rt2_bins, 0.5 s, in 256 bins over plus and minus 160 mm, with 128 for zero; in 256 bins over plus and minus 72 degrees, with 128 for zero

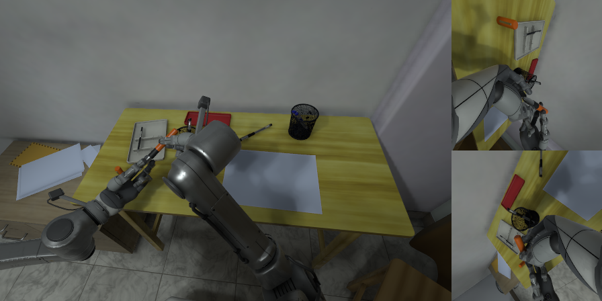R 553 39 185, 20 95 -24, 46 -30 -83, 9, tips 17 40 134, 32 67 138, 11 63 135, -12 46 60. L 508 97 149, 65 -62 43, -62 -10 78, 26, tips 15 -30 134, 25 -72 135, 6 -72 135, -11 -44 72. Base. Camera 199 -199 627, 61 14 -78, 16 -99 -6

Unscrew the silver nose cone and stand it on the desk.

0 128 128 128 128 128 128 255 128 128 128 128 128 128 128 128 128 128 128 128 131 125 130 128 128 128 196 128 126 128 128 130 128 128 130 128 128 128 128 128 128 128
